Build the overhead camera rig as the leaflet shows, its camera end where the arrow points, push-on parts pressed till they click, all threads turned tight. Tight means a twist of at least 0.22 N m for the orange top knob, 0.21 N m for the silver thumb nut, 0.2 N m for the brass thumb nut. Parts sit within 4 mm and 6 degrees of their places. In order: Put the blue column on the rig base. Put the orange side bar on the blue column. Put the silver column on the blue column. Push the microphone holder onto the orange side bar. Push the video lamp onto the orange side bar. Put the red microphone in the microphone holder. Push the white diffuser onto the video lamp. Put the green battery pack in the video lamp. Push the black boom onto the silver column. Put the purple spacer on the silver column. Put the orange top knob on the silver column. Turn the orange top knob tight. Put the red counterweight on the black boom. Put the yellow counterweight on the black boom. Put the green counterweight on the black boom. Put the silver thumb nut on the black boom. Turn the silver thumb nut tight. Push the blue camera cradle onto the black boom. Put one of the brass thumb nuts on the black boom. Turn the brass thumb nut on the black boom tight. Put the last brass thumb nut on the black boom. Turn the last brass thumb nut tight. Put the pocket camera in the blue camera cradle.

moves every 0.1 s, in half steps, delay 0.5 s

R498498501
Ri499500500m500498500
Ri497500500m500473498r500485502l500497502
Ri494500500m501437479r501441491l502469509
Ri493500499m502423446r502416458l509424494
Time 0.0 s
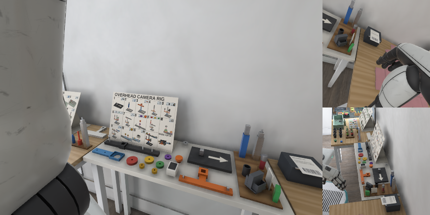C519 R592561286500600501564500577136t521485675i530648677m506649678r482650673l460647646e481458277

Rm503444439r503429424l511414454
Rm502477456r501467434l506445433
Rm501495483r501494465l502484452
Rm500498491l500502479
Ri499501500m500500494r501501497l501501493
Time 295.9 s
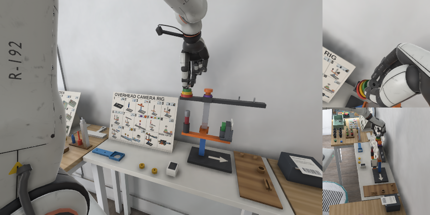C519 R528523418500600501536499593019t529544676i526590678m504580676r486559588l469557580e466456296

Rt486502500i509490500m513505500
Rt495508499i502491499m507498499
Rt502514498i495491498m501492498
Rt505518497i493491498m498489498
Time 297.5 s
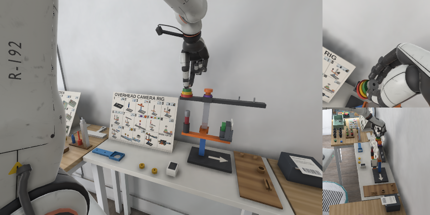C519 R528523417500600501536499593021t522544677i535586678m510586677r486559588l469557580e466456296

Rt497495500i506501500m500507500
Rt489496500i511496500m507509500
Rt482498500i514491500m514510500
Rt483501500i512490500m515507500
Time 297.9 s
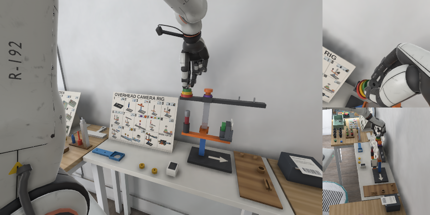C519 R528523417500600501536499593018t530545676i526589678m503580676r486559588l469557580e466456296

Rt490505499i505491499m509501499
Rt499512498i498491498m503494498
Rt505517497i493491498m499490498
Rt509515498m498489498
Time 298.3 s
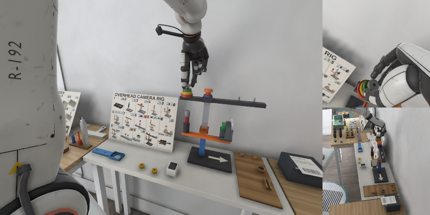C519 R527523418500600501536499593029t528539676i533592678m502587677r486559588l469557580e466456296

Ri495496499
Rt509513497m496490497
Rt510514496i495497498m495490497
Rt511514496i493497498m494489497
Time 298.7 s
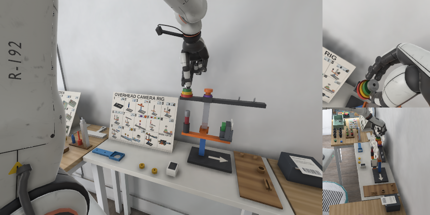C519 R527523418500600501536499593021t512543676i543580677m516592676r486559588l469557580e466456296

Rt511515495i492497497m493489497
Rt510516495i492496497m494488497
Rt508518495i493495497m495488497
Rt506518495i494494497m497488497
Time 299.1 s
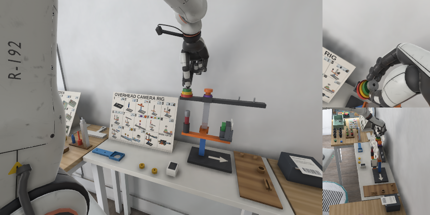C519 R527523418500600501536499593019t514544677i539580678m516589677r486559588l469557580e466456296

Rt504502500i496502500m497497501
Rt504499500i499503500m496500501
Rt503497500i501505500m497503501
Rt500497500i504503500m498504500
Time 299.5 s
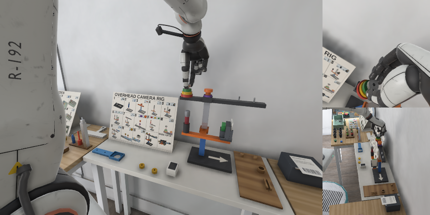C519 R528523418500600501536499593021t524543676i532586678m507585677r486559588l469557580e466456296

Rt492496500i509499500m505508500
Rt484497500i513493500m511510500
Rt481499500i513489500m515509500
Rt487503499i508490499m512504499
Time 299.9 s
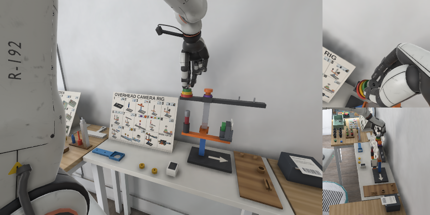C519 R528523417500600501536499593022t531543677i526590678m502581678r486559588l469557580e466456296

Rt496509499i501491499m506497499
Rt503516498i495491498m500491498
Rt505518497i493491498m498489498
Rt508514497i495495498m497490497
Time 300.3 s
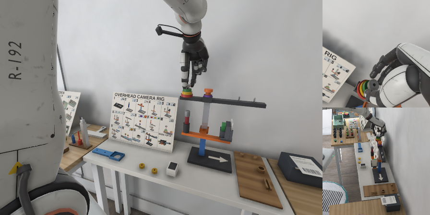C519 R527523418500600501536499593030t524539677i536591678m505589678r486559588l469557580e466456296

Rt509514497m497490497
R500500497t510514496i495497498m495490496
Rt511514496i494497498m494489497
Rt511515496i492497498m493488497
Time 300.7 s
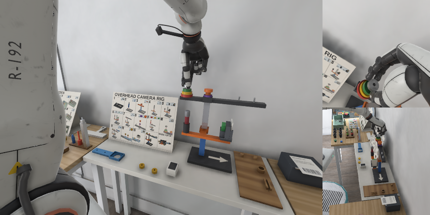C519 R527523418500600501536499593021t512543676i542580678m517592677r486559588l469557580e466456296

Rt511516496i492496498m494487497
Rt509518495i492495497m495487497
Rt508518495i494494497m496488497
Rt505518495i495493497m498490497
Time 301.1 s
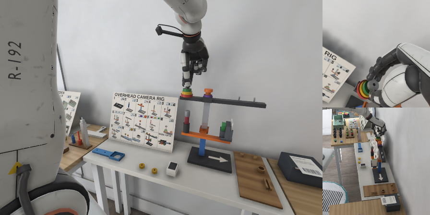C519 R527523418500600501536499593020t515544677i539581678m515590678r486559588l469557580e466456296

Rt504500499i498502499m496500500
Rt503497500i500504500m496504501
Rt501496500i503503500m496505501
Rt495495500i507500500m501507500
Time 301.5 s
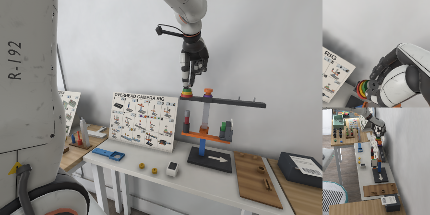C519 R528523417500600501536499593022t525543677i530588679m506583677r486559588l469557580e466456296

Rt487496500i512495500m509509500
Rt482499500i514490500m515510500
Rt484502500i511489500m514506500
Rt492506499i504491499m508500499
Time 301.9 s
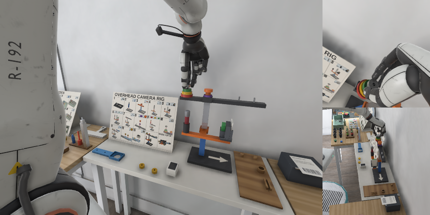C519 R528523417500600501536499593022t531543676i526592678m501581677r486559588l469557580e466456296

Rt501513498i497491498m502493498
Rt505517497i493491498m498489498
Rt509515498i494494499m497490498
Ri495495498m498491497
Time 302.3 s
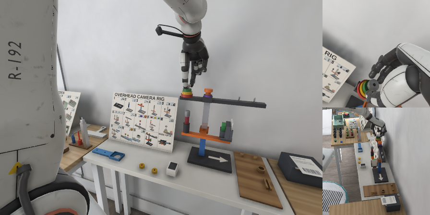C519 R527523418500600501536499593030t520538676i539588678m508591678r486559588l469557580e466456296

Rt510514497i495495498m497491497
Rt510515496i494496497m495491497
Rt510515495i492496497m493490497
Rt510516495i492496497m493489497
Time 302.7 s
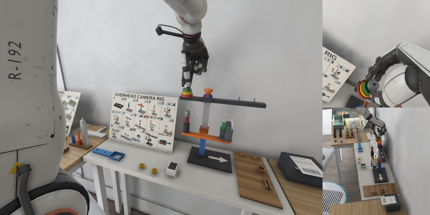C519 R527523417500600501536499593019t512544676i541579678m516590677r486559588l469557580e466456296

Rt509516495i492494497m495489497
Rt507517495i493493497m496489497
Rt505517495i494493497m498490497
Rt504500500i497501500m497499501
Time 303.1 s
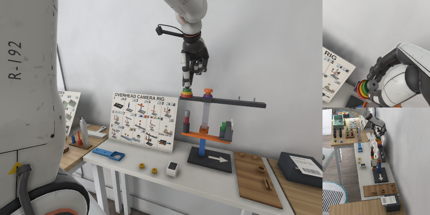C519 R528523417500600501536499593020t517544677i538583679m514588677r486559588l469557580e466456296

Rt503497500i499504500m496502501
Rt503496500i501504500m496504501
Rt498496500i504502500m499506501
Rt490496500i510497500m506509500
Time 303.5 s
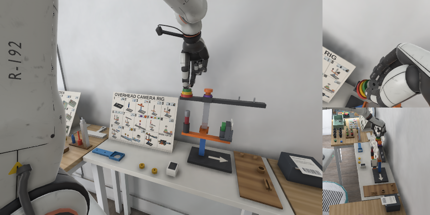C519 R528523417500600501536499593020t527544676i529588678m505582676r486559588l469557580e466456296

Rt483498500i514492500m513510500
Rt482500500i513489500m515508500
Rt489504499i507491499m510502499
Rt498510499i499491499m504495499
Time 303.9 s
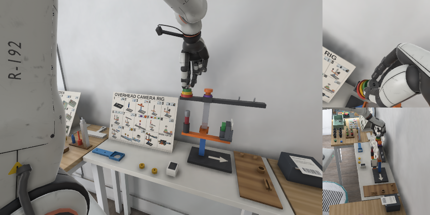C519 R528523417500600501536499593022t531543676i526592678m501581677r486559588l469557580e466456296

Rt504516498i494491498m499490498
Rt505517497i493491498m498490498
Rt508513497i495495498m498490497
Rt510513497i495496498m497490497
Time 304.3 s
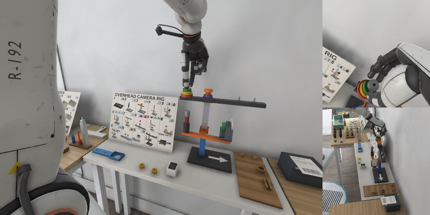C519 R527523418500600501536499593029t516539676i541586679m512593678r486559588l469557580e466456296

Rt511513497i495497498m495490497
Rt511514496i494497497m494490497
Rt511515495i493497497m493489497
Rt510516495i492496497m494488497
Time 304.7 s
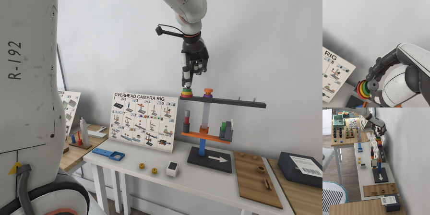C519 R527523417500600501536499593018t512545676i540579678m516590677r486559588l469557580e466456296

Rt509517495i492495497m495488497
Ri493494497m497488497
Rt504517495m499489497
Rt503499500i498503500m496500501
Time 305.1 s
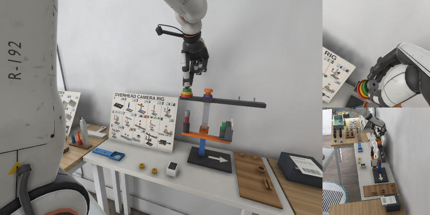C519 R528523417500600501536499593020t518544677i537583678m512588677r486559588l469557580e466456296

Rt503496500i501505500m496503501
Rt501496500i503504500m497505500
Rt494495500i508500500m503508500
Rt486497500i513494500m510509500
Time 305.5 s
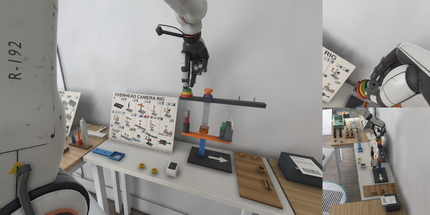C519 R528523417500600501536499593020t528544676i528589678m504582677r486559588l469557580e466456296

Rt481499500i514489500m515509500
Rt486502500i509490500m513505500
Rt494508499i501491499m507498499
Rt502515498i495491498m501492498
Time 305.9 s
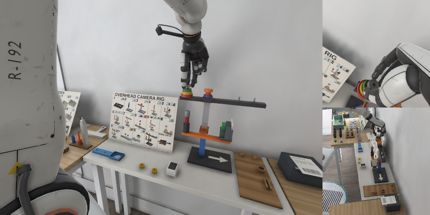C519 R527523418500600501536499593026t532541676i527593678m500583677r486559588l469557580e466456296

Rt505518497i493491498m498489498
Rt508514498i495495499m497490498
Rt509513497m497490497
Rt510514497i496497498m496490497
